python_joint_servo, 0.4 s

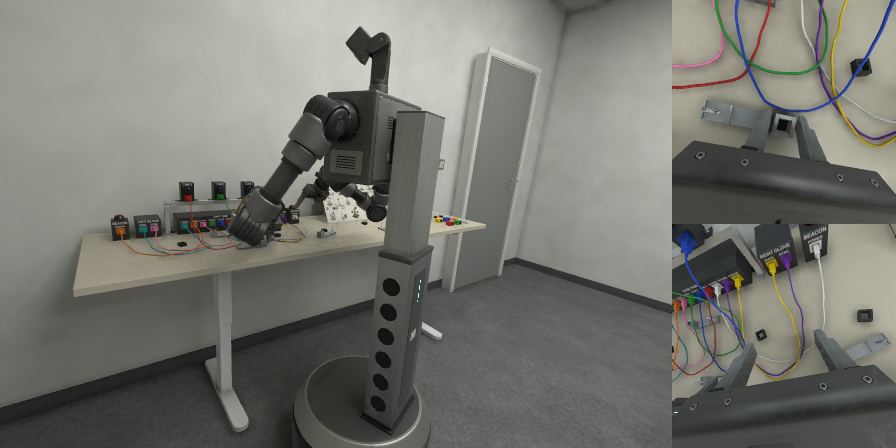R joints 15 15 -42 132 -30 -109 92, 441 -118 154, 65 -6 -76, -30 -94 -18, 81. L joints 22 25 -46 110 -53 -67 83, 478 112 28, 50 -21 -84, -39 -92 0, 35. Torso joints 821. Base. Camera -495 1013 429, 54 -81 -23, -82 -57 6
right.servo_j([0.267, 0.258, -0.740, 2.303, -0.516, -1.895, 1.614])
right.gripper.move(0.081)
left.servo_j([0.390, 0.440, -0.807, 1.912, -0.919, -1.163, 1.457])
left.gripper.move(0.035)
torso.move(0.821)
base.move(0.000, 0.000, 0.000)

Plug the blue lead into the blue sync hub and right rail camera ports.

left.servo_j([0.388, 0.445, -0.810, 1.916, -0.906, -1.160, 1.449])
left.gripper.move(0.044)
